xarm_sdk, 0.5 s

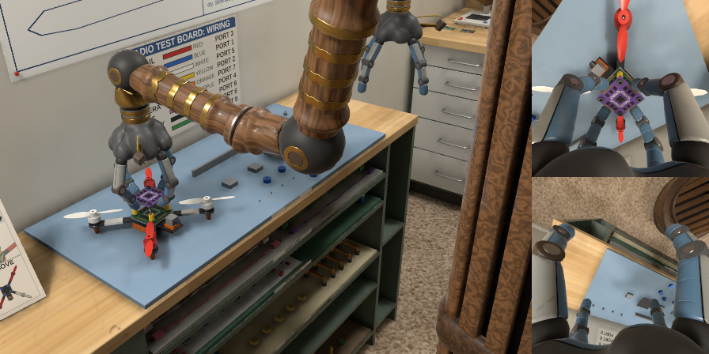R 602 -353 1061, 0 0 -100, 0 100 0, 195, tips 0 -110 179, 109 0 179, 0 109 179, -109 0 179. L 605 371 956, 0 0 -100, -38 92 0, 62, tips 0 40 179, 41 0 178, 0 -41 178, -41 0 178. Base. Camera -449 736 1598, 73 -47 -49, -55 -83 -3
right.set_servo_cartesian([601.8, -353.2, 1060.9, 179.9, -0.1, 180.0])
right.set_gripper_position(850)
right.move_thumb(0.0, -109.6, 178.9)
right.move_index(109.4, 0.0, 179.0)
right.move_middle(0.0, 109.4, 179.0)
right.move_ring(-109.4, 0.0, 179.0)
left.set_servo_cartesian([604.6, 371.4, 956.0, 180.0, 0.0, -157.4])
left.set_gripper_position(270)
left.move_thumb(0.0, 40.5, 178.5)
left.move_index(40.9, 0.0, 178.4)
left.move_middle(0.0, -41.2, 178.5)
left.move_ring(-40.9, -0.1, 178.5)
base.move(0.0, 0.0, 0.0)

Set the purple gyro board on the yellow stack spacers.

right.set_servo_cartesian([602.1, -353.4, 1060.7, 180.0, -0.1, 180.0])
left.set_servo_cartesian([605.6, 371.4, 952.1, 179.9, -0.1, -157.4])
left.set_gripper_position(207)
left.move_thumb(0.0, 36.6, 177.4)
left.move_index(36.1, 0.0, 176.7)
left.move_middle(0.0, -35.4, 176.6)
left.move_ring(-35.3, -0.1, 176.6)
base.move(-0.1, 0.1, 0.0)
